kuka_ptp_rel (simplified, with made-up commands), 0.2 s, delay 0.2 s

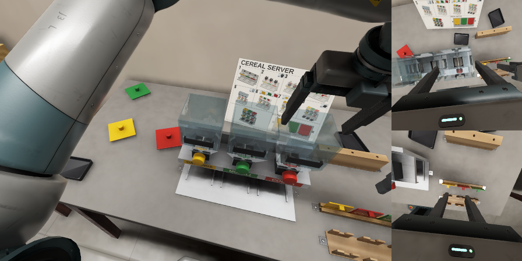R joints 83 76 -75 129 -87 97 52, 436 -403 203, 1 0 -100, 1 -100 0, 52. L joints 114 -5 -87 100 -82 90 -74, 471 -167 341, 26 0 -96, 0 -100 0, 114. Torso joints 654. Base. Camera 131 15 637, 64 16 -75, 24 -97 0

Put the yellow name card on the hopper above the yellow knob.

R: PTP_REL {A1 -3.14, A2 -1.30, A3 -2.59, A4 1.04, A5 -5.45, A6 -3.28, A7 2.82}
R: GRIP(35.0)
L: PTP_REL {A1 0.04, A2 6.52, A3 1.78, A4 5.53, A5 3.07, A6 1.21, A7 -0.03}
